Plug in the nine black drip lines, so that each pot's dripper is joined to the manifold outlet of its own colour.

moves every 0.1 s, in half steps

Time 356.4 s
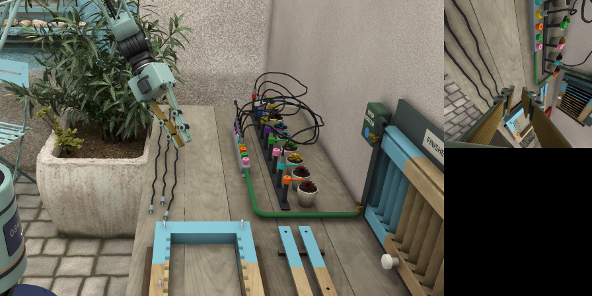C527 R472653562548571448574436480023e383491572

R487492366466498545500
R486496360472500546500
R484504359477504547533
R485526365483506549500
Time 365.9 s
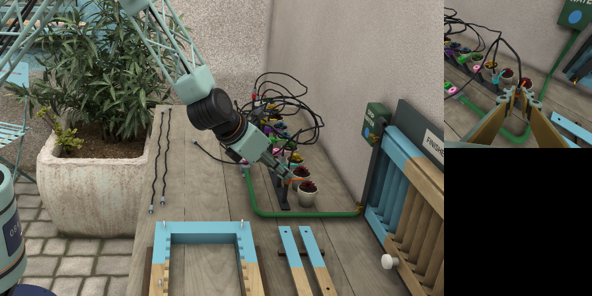C527 R549659529564569535548499412014e422509512

R500500500
hold
R500500500
hold
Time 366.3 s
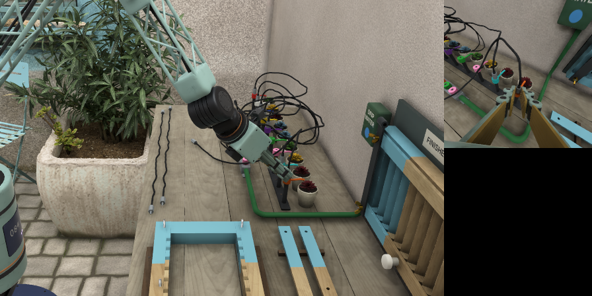C527 R549659529564569534548499412014e422509513

hold
R500500500499498502510
R500500500500500497509
hold
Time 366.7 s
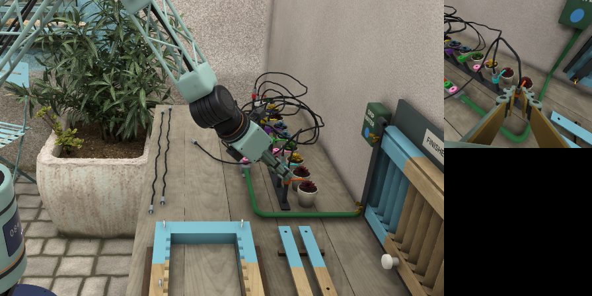C527 R549659529562570534549499413018e422509513

hold
hold
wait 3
R486490492500502500500
R468476483
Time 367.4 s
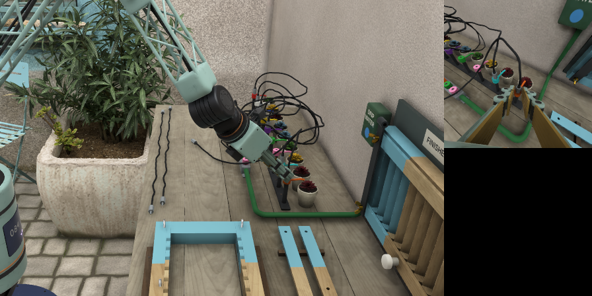C527 R548659529563570534548499412023e421508513

R446452469500504500500
R428436459502508501500
R413420453506512502500
R406412449512518504500
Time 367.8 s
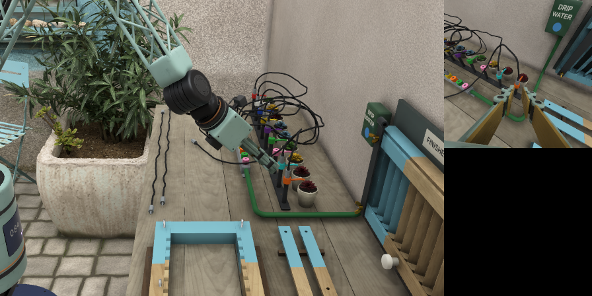C527 R534646521565569531543500410023e405497511

R403410446521524505500
R401412450529528508500
R403420461534528511500
R405428482534524514500
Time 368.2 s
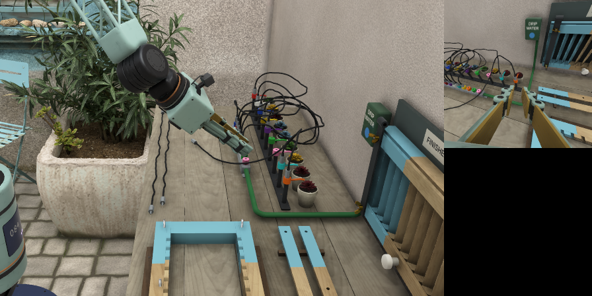C527 R513628510569566530524519405023e380485510

R418444523533518516500
R432462562535512520500
R449482604539508525500
R459490628544506531500
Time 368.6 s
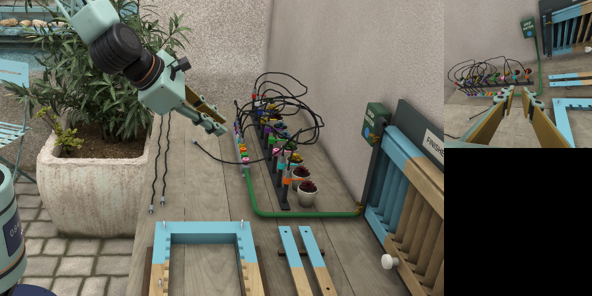C527 R499618521565565539508545411023e365479515

R468502639544504538500
R472508637543502543500
R475514636541502546500
R479518634539502549500
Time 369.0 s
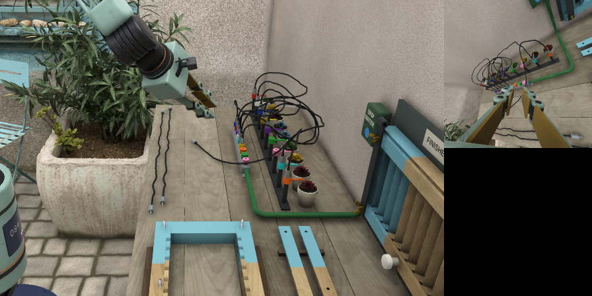C527 R492619550549567555487568428023e368480520

R480524633534502553500
R483528632530502555500
R480534635523502558500
R481542638519500560500
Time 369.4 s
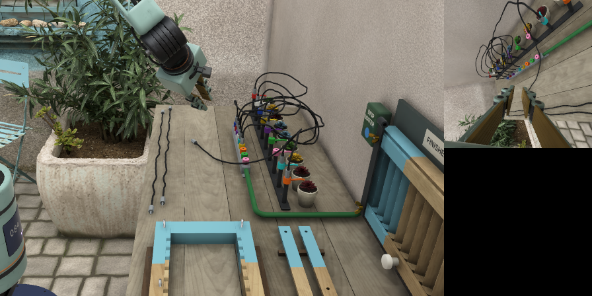C527 R489625578524570567457570443023e382485526

R481552638513500561500
R481560631506502561500
R480570625500502559500
R483584618495504555533
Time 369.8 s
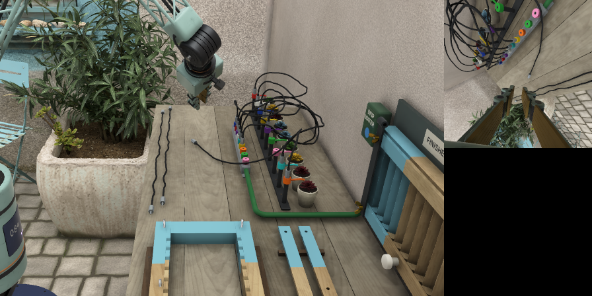C527 R485637605494572569430546446023e403495538

R486600603490504552500
R486610586488504548500
R489616564487506542500
R493610541489506534500
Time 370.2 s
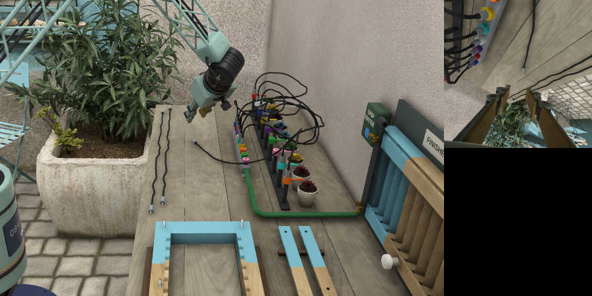C527 R482659623470572562417513446055e426514553

R497592522491506523500
R500568510495504514500
R499540502
R500516500500502500500
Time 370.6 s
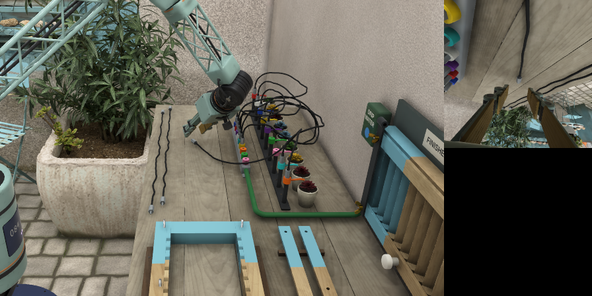C527 R482674627462571560415500447056e437526558

R498502499
hold
hold
hold
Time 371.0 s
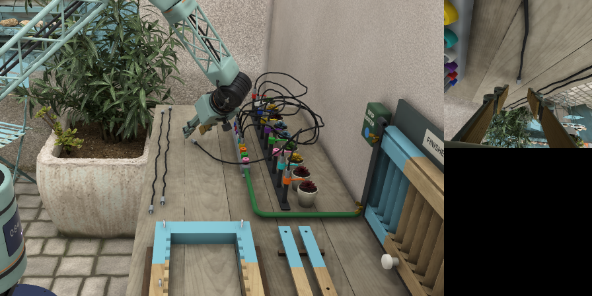C527 R482674626463571560415500448056e437526558

R502500501500500500466
R502502501
R503508500
R503514500
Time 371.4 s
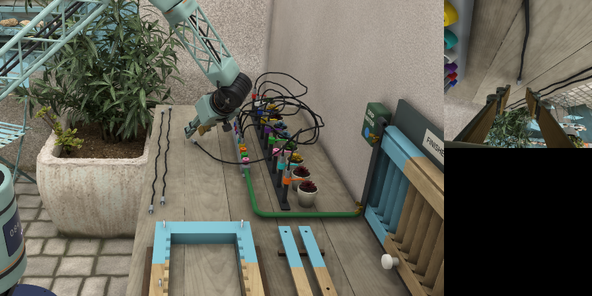C527 R482675626463571560415500447039e438526558

R503518500
R502520501
R500518500
R500514500
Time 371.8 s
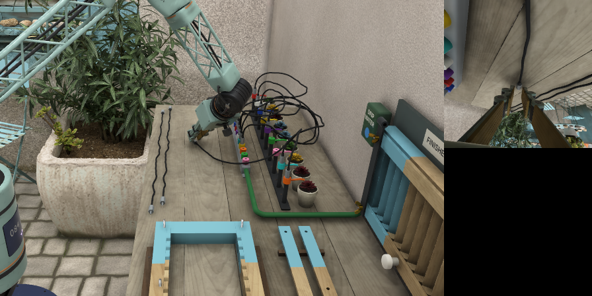C527 R482679627463571560415500447022e440529558

R500512500
R500512500
R500512500
R500510500
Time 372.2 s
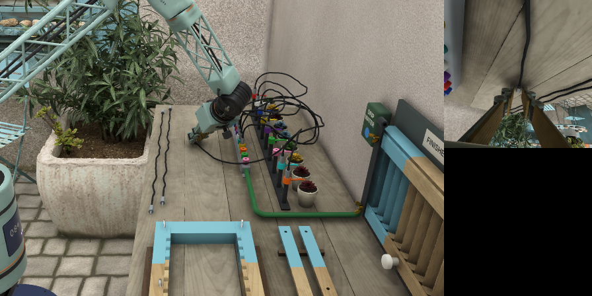C527 R482682627463571560415500447022e441530558

hold
hold
R500502500500500500490
R500502500500500500490
R500502500500500500490
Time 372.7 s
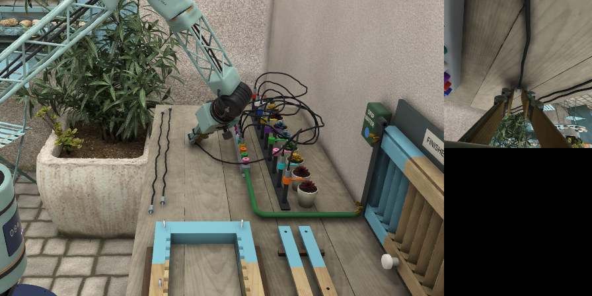C527 R482682627463570560415500448016e442531558

R500502500500500500484
hold
hold
hold
hold
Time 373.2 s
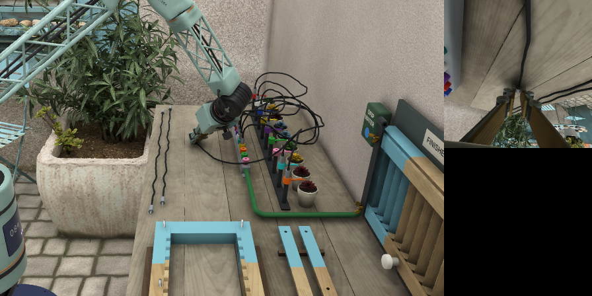C527 R482682627463570561415500448014e442531558

R500484500500498497500
R501462498499496492500
R504432498496486485500
R508412499492476480500
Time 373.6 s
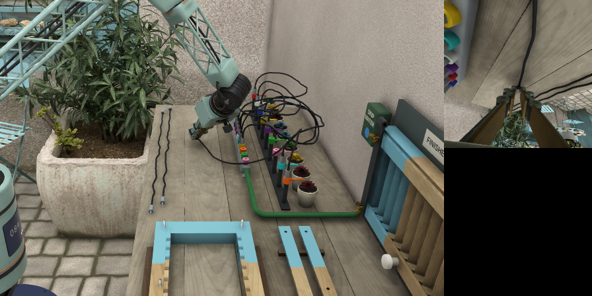C527 R483675626465573559417505444014e436525558

R516390499484462474500
R520374497477454467500
R525364496470454462500
R529360494469460461500
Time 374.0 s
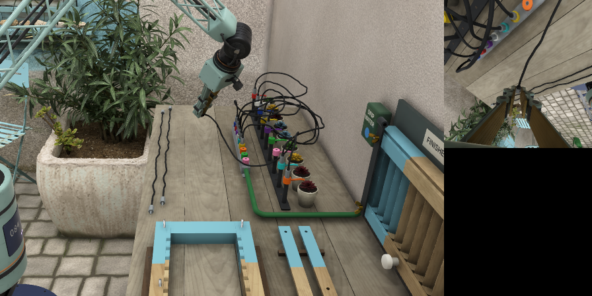C527 R487649625469587537439512422014e420511563

R533360494467464460500
R535360495467468457500
R538362495463476455500
R540360492463480455500
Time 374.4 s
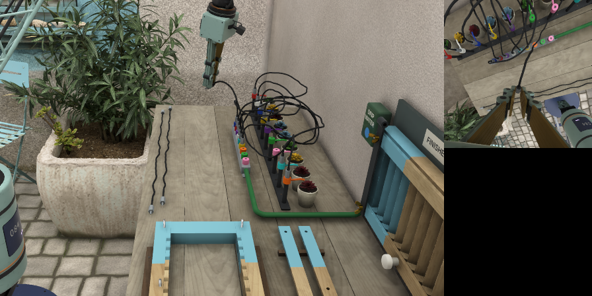C527 R494620624491599511461506408014e400498567

R545362492465484453500
R550364491467488453500
R556370490470494452500
R560380488473498452500
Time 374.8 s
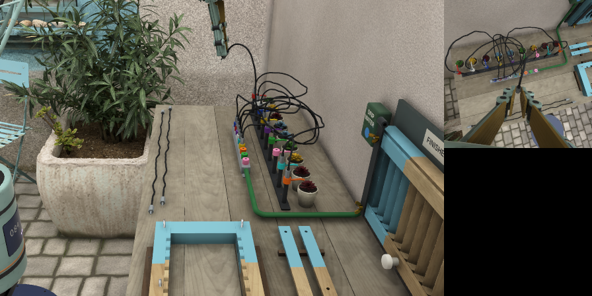C527 R504592621522597489470496405014e386492570

R561408489478502458500
R560442491483504466500
R549490496485504477500
R532528503483500483500
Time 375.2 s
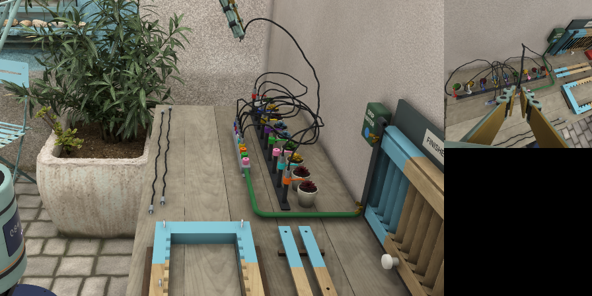C527 R516579619542587477467491406014e383491573

R506566512479496485500
R482590519474494484500
R461610524474490482500
R447624526474484482500
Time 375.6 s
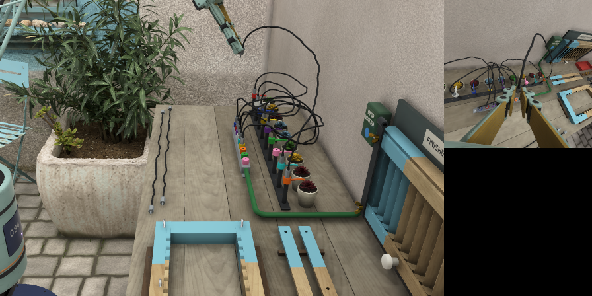C527 R514596622553577465469479407014e382494581

R445632520478482482500
R446634511486480485500
R459636493494482491500
R470634476503484495500
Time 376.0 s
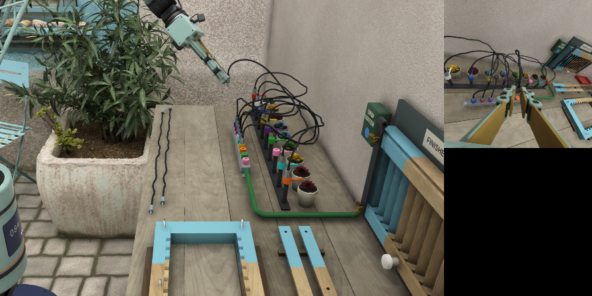C527 R503624625568563464478471407014e380496590

R490634459513490499500
R507628441520496502500
R530618430529502504500
R546604425534506504500
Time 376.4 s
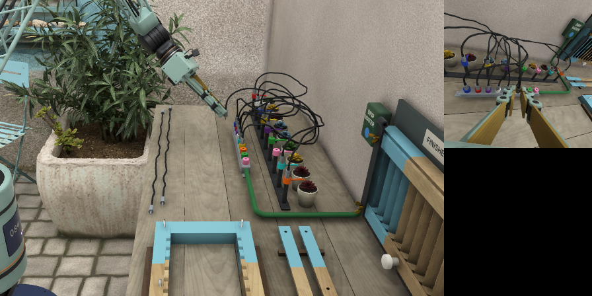C527 R504651614571565475481483403014e390501590

R560582429530510506500
R568558438521512505500
R563532459512510501500
R548512477505508496500
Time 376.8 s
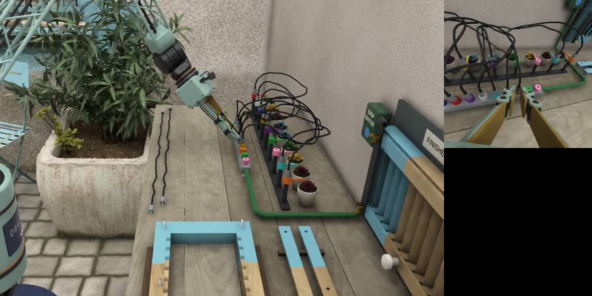C527 R517665601567571481474498403014e405506583

R527500492
hold
hold
hold
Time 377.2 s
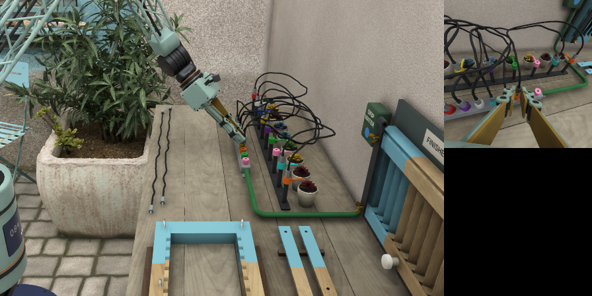C527 R520665600568570480472499404014e407508583

hold
R500502500
R499506502
R499510502
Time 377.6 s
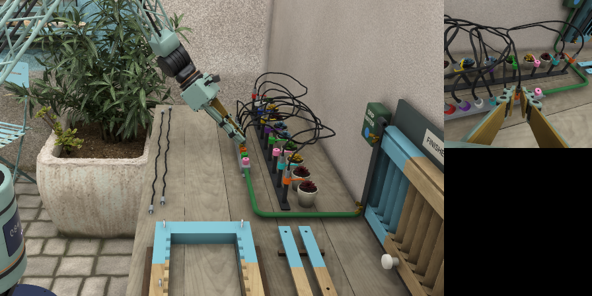C527 R520666600568570480472499404014e407508583

R500510500
R498514499
R498516499
R500518500
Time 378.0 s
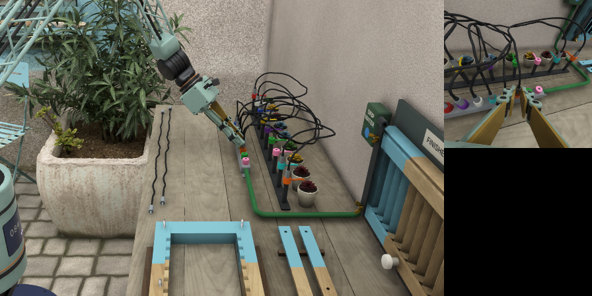C527 R520669600569570480472499404014e408510584

R500520500
R500526500
R500526500
R502526501
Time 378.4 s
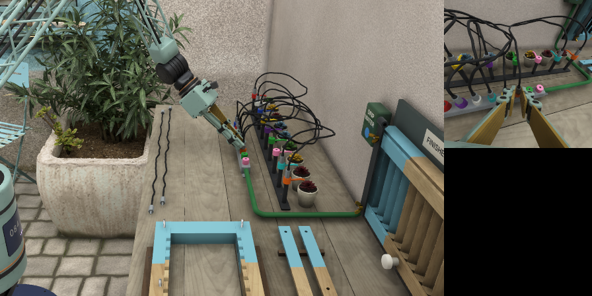C527 R520671600570568479472499404014e410511586

hold
R500516500
hold
R500514500
R500506500
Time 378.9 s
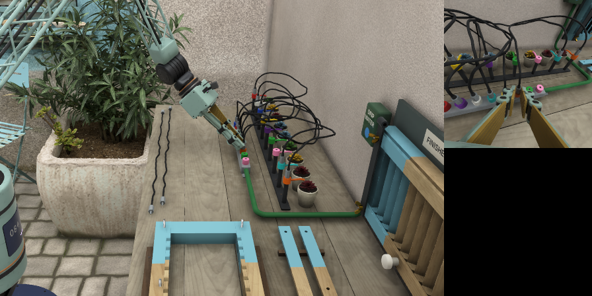C527 R520671600570568479472499404014e410512586

R500498500
hold
R500498500
hold
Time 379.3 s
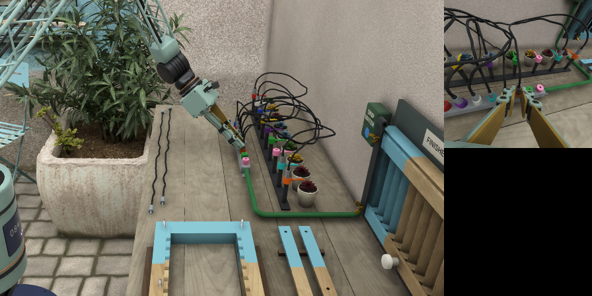C527 R520671600569570480473500404014e410511585

hold
R500498500500500500510
R500498500501498498509
hold
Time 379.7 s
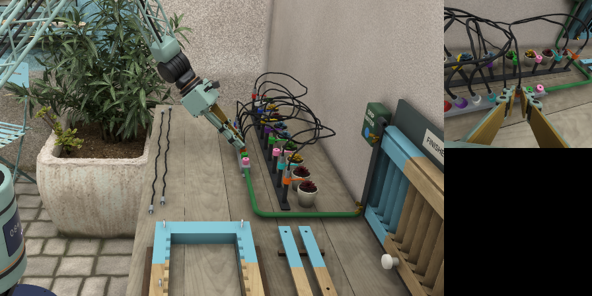C527 R520671600568570480473499404020e410511585

hold
hold
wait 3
R487490505
R468476511500496500500
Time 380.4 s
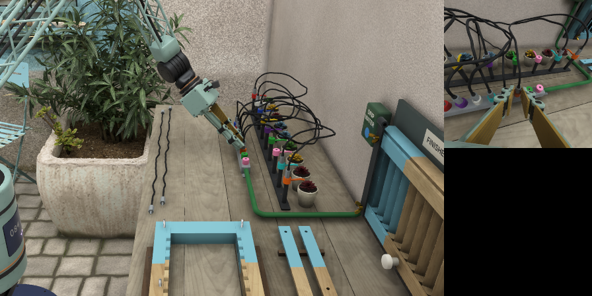C527 R519671600568570480473499404023e409510585

R441454517501494498500
R423438522498490499500
R410424527490482500500
R403422522480476503500
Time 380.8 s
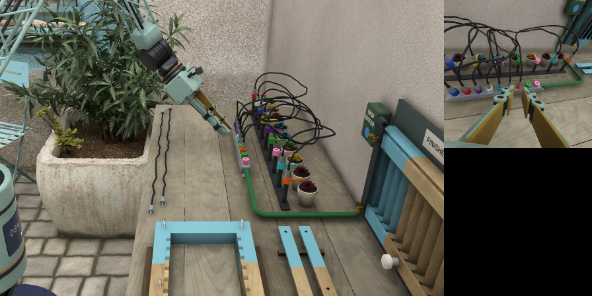C527 R504658605571569485481497402023e394500582

R408438502471472506500
R421462476460472511500
R438492446451472517500
R447508426446474521500
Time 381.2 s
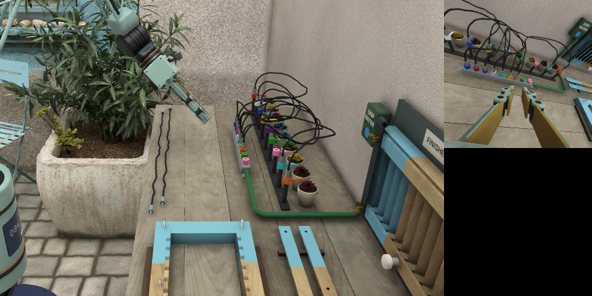C527 R487649601570569482503471404023e379491577

R459516412444474524500
R465518414443476529500
R471516416445476530500
R473514417447476534500
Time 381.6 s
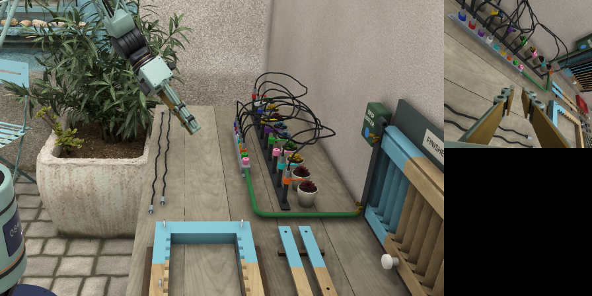C527 R479652584563571468529440425023e379490575

R473510417449478535500
R474508418452478537500
R476504419454478538500
R476498417458480539500
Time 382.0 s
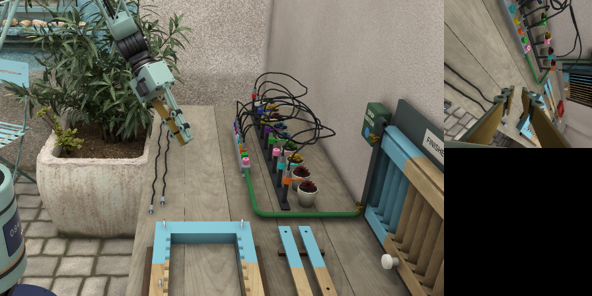C527 R474653567552572454557431456023e381490572

R476494419461480541500
R474492416462480544500
R475496411465482546500
R472500407468484549500
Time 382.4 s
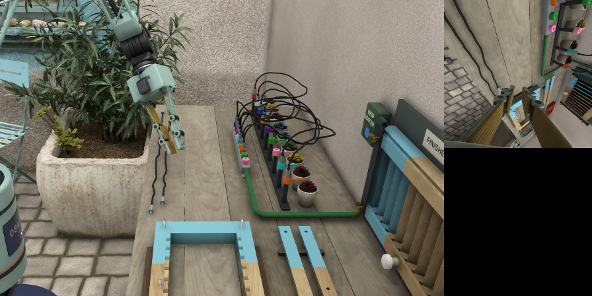C527 R468652549538573443582445484023e383490567

R473520410472484554533
R475550421475484560500
R482576439476486559500
R488586462481488551500
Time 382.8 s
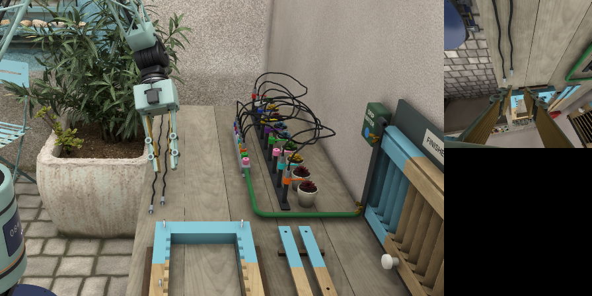C527 R463661533516573434598481502043e397496565

R493578483486492537500
R497562493492496521500
R498538499496500509500
hold
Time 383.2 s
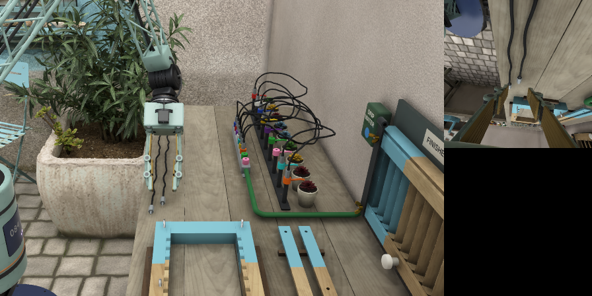C527 R462674530504570429600500506056e413508570

hold
R500500500
hold
hold
